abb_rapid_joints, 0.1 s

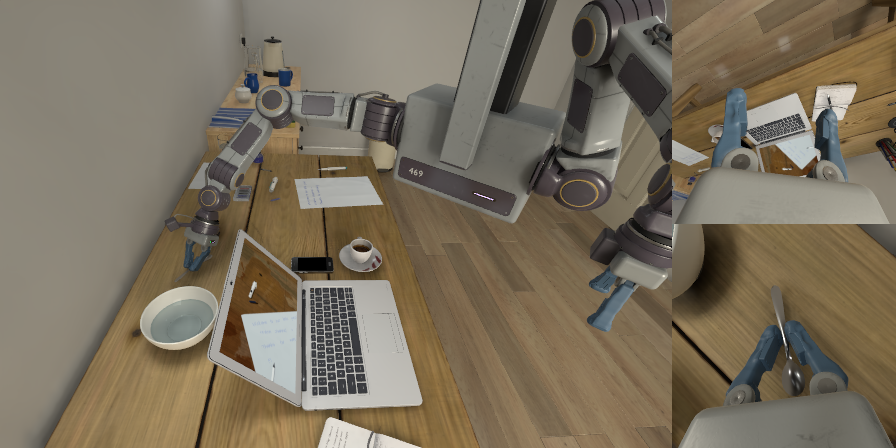R joints 101 64 32 76 8 -7 106, 464 -469 38, 57 6 -82, 11 -99 0, 3. L joints 170 -17 -38 126 -38 -50 86, 299 294 316, 4 -4 -100, 100 4 4, 72. Torso joints 452. Base. Camera 788 169 654, -68 -45 -59, -59 80 7
T_ROB_R: MoveAbsJ [100.9,64.4,31.8,76.0,8.4,-6.9,106.1], vmax, fine, tool0;
T_ROB_R: g_MoveTo 3.4;
T_ROB_L: MoveAbsJ [169.6,-17.4,-37.9,125.6,-37.6,-49.8,86.0], vmax, fine, tool0;
T_ROB_L: g_MoveTo 72.0;
Set_torso [452.3];
Set_base [0.0,0.0,0.0];

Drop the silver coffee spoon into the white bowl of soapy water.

T_ROB_R: MoveAbsJ [115.0,67.1,30.0,81.6,18.5,-9.4,101.2], vmax, fine, tool0;
T_ROB_R: g_MoveTo 0.0;
Set_base [-0.2,-0.2,0.0];
